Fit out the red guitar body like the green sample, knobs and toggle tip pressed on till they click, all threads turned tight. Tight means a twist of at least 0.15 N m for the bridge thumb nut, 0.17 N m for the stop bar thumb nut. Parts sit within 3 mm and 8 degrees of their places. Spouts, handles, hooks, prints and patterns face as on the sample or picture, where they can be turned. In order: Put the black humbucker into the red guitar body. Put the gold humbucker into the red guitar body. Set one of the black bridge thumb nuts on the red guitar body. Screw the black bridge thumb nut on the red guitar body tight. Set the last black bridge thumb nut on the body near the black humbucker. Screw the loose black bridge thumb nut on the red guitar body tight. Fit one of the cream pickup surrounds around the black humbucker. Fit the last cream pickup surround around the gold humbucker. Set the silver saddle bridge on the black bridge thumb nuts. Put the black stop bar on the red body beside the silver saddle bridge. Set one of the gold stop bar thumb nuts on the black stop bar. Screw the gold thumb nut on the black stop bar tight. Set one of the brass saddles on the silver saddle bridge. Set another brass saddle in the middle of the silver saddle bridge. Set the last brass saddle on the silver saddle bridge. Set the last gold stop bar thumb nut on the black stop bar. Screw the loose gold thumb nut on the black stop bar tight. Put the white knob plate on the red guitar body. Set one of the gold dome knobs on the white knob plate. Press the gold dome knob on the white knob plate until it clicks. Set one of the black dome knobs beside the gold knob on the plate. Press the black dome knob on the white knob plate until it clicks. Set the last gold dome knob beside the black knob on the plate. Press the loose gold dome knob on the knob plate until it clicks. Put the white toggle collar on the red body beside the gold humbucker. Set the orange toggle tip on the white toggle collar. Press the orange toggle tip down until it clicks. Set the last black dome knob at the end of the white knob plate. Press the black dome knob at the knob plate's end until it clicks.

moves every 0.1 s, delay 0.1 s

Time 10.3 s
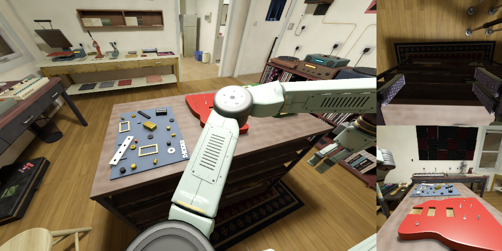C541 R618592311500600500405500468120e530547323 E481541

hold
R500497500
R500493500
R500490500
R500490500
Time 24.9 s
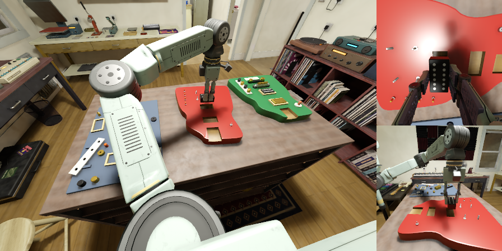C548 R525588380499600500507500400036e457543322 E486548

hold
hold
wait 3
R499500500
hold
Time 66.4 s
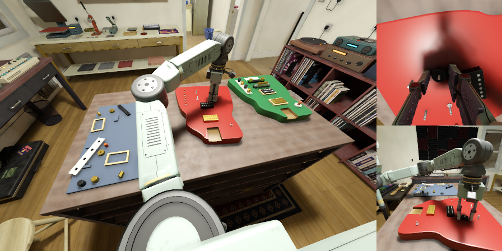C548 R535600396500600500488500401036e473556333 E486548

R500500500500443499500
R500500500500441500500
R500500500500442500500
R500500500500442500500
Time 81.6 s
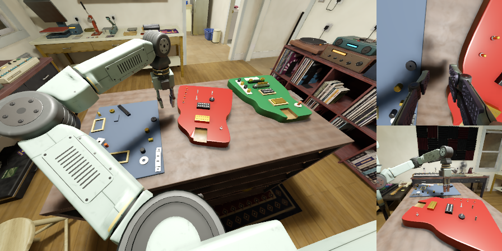C548 R473594370501600501592499539038e426547296 E486548

R458516482499484501500
R471514488499489500500
R484509494500494500500
R495504498
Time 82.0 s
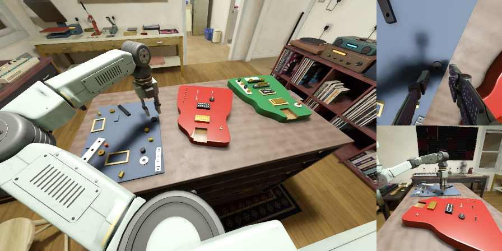C548 R458599364501600500583499556038e419549284 E486548

R499501499
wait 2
R500501500
R500504500
R500510500e498509502
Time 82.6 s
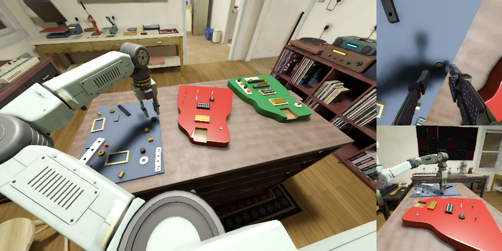C548 R457600363500600500582500557038e418549283 E486548

R500516500e497511501
R500519500
R500518500500499500500
R500513500
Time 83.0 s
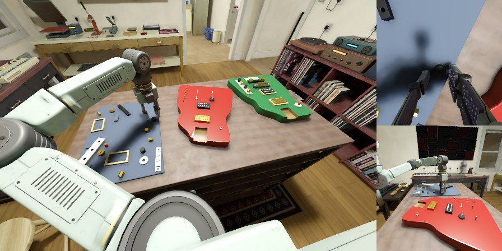C548 R457605363500600500582500557038e417552283 E486548

R500507500
hold
R500501500
R500500500500500500462
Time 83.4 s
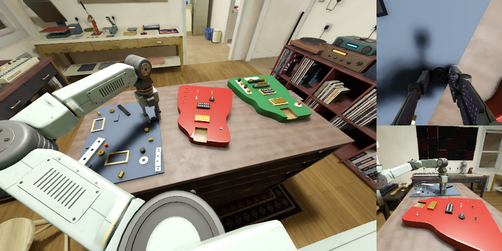C548 R457609363500600500582500557038e417554283 E486548

hold
hold
hold
hold
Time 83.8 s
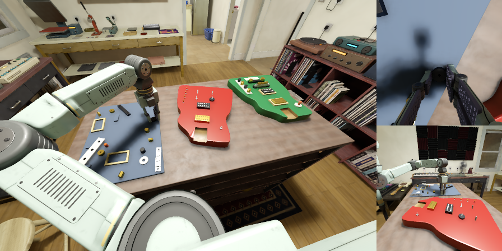C548 R457609363500600500582500557027e417554283 E486548

hold
hold
hold
hold
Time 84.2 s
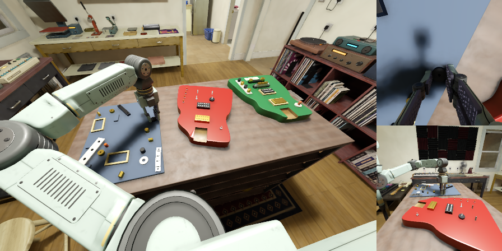C548 R457609363500600500582500557026e417554283 E486548

hold
R500497500
R501493501
R503483502
R507474504500498500500
R518468510500493500500
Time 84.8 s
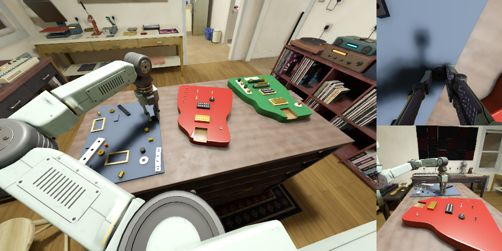C548 R458606364500600500582500557026e417552283 E486548

R530467517500489500500
R540473522499486500500
R545481524500485500500
R546491525500484500500
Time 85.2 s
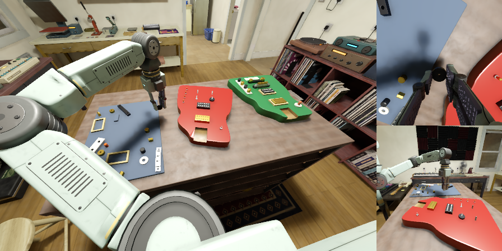C548 R469593370500600500573500568026e425544292 E486548

R546497525500484500500
R546500525501483500500
R546500525501484500500
R546500525501484500500
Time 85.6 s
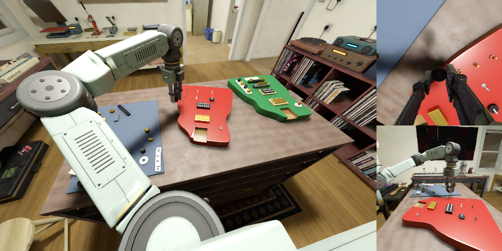C548 R488591380500600499556501583026e438540306 E486548

R544500524501484500500
R542500523501485500500
R538500521501487500500
R526500514501491500500
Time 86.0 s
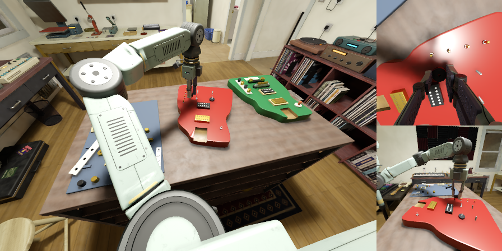C548 R507591390500600499535501594026e453540318 E486548

R514500508500495499500
R504500503500498499500
hold
hold
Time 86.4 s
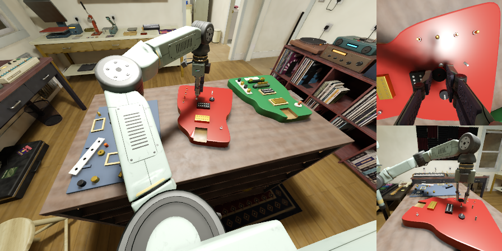C548 R514591394500600499526501596026e461540323 E486548

hold
R499501502
R499504503
R498507504
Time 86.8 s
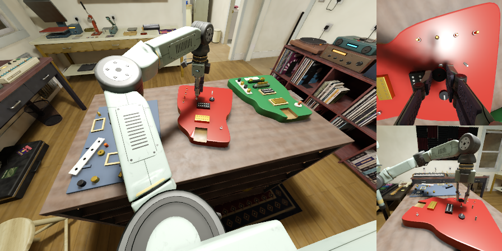C548 R514591395500600500526500596026e461540323 E486548

R498509503
R499512502
R499513501
R499513500
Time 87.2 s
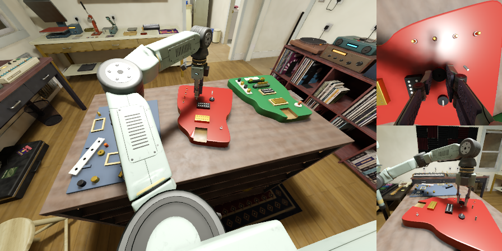C548 R513596396500600500526500596026e460542323 E486548

R500512500
R500508500
R500505500
hold
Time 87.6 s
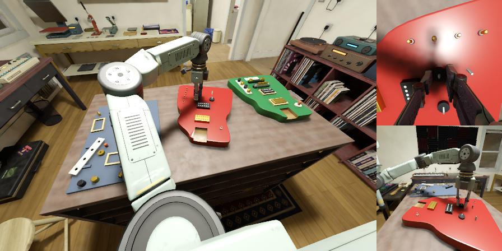C548 R513599396500600500527500596026e459544324 E486548

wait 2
R499502500501503500500
R499502500501522500500
R499502500500544500500
R499502501500556500500
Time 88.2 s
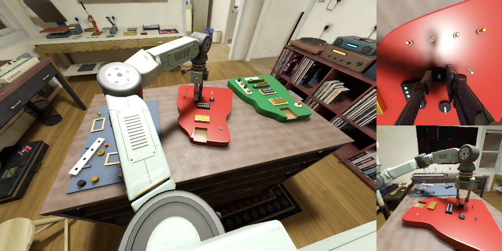C548 R513600396500600500537500593026e459545324 E486548

R499502501500557500500
R499502501500558500500
R499502501500558500500
R499502501500557500500
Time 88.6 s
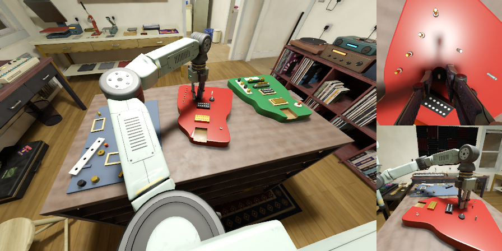C548 R513600396500600500593500537026e458548325 E486548

R500502501501558500500
R500502501501559500500
R500502501500558500500
R500502501500557500500
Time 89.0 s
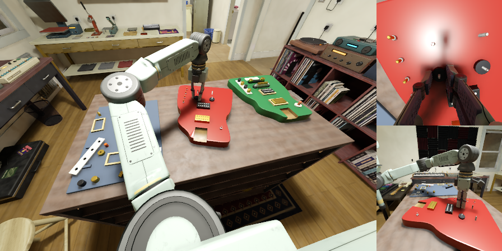C548 R513600396500600500591500458026e457552326 E486548

R501502501500558500500
R501502501500558500500
R501502501500559500500
R501502500500557500500
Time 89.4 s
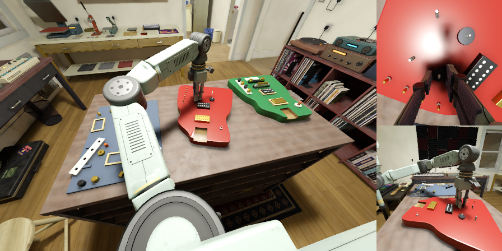C548 R513600396500600500531500405026e457554326 E486548

R501502500500559500500
R501502500500557500500
R501502500500558500500
R501502499500558500500
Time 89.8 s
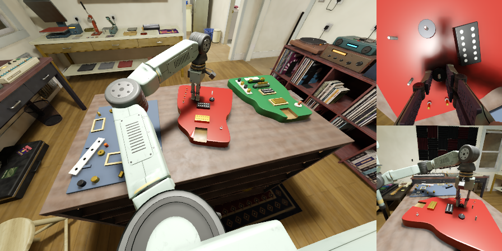C548 R513600396500600500452500412026e457557327 E486548

R501502499500558500500
R501501499500557500500e500498500
R501501499500558500500
R500501499500558500500
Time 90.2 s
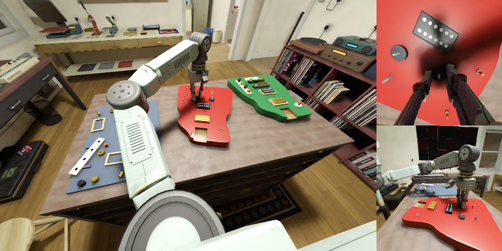C548 R513600396500600500403500474026e457558327 E486548

R500501499499554500500
R500501499499535500500
R500501499500514500500
hold
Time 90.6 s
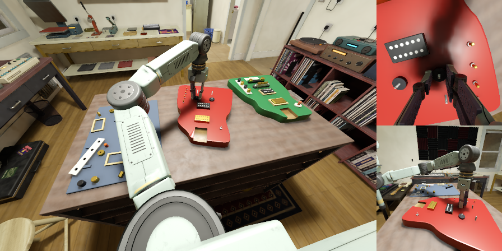C548 R513600396500600500409500542026e457558328 E486548

hold
R499501499499500500510
R499501499499500500509
hold
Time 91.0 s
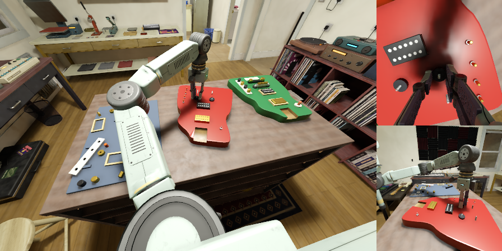C548 R513600396500600500410500545027e457559328 E486548

hold
R500500500500497500500
R500500500500478500500
R500500500500456500500
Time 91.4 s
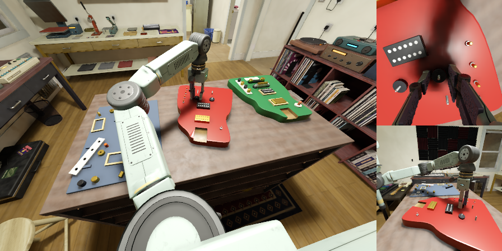C548 R513600396500600500410500543035e457559328 E486548

R500500500500445501500
R500500500500443500500
R501500500500444500500
R500500500500443500500
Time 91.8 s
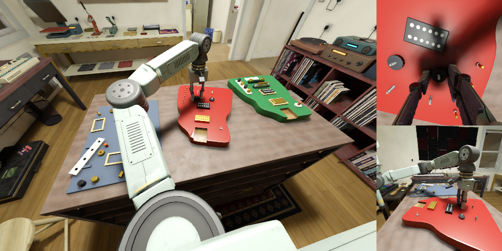C548 R513600396500600500403500475035e457557327 E486548

R500500500500443500500
R500500500500443500500
R500500500500442500500
R500500500500443500500
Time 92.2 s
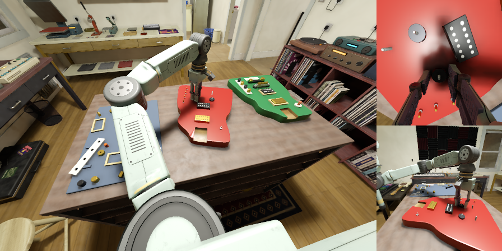C548 R513600396500600500453500412035e457554326 E486548

R500500500500444500500
R500500500500443500500
R500500500500443500500
R500500500500442500500
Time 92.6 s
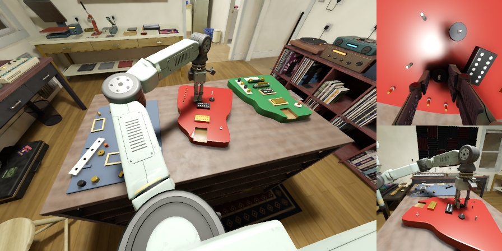C548 R513600396500600500532500405035e458551326 E486548

R500499500500442500500
R500500500500443500500e502488496
R500500500500443500500
R500500500500443500500
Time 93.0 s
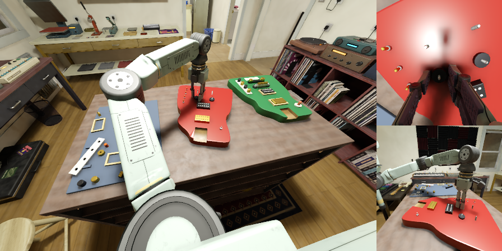C548 R513600396500600500592500460035e458548325 E486548

R500500500500443500500
R500500500500443500500e499501500
R500500500500443500500
R500500500500442500500e500500500
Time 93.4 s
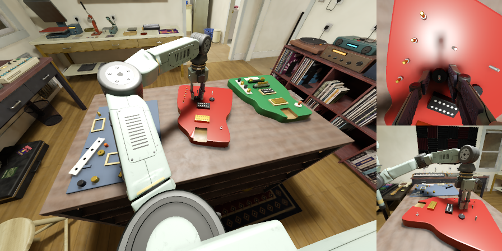C548 R513600396500600500592500539035e459545324 E486548

R500500500500443500500e499503501
R500500499500447500500
R499501500500466500500
hold
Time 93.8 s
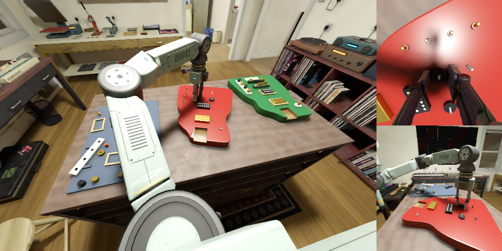C548 R513600396500600500535500594035e459545324 E486548

R500500500
R500500500500500500465
hold
hold
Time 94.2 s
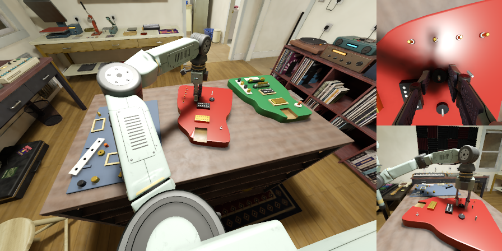C548 R513600396500600500524500597035e459545324 E486548

hold
hold
hold
R500500500500504500500
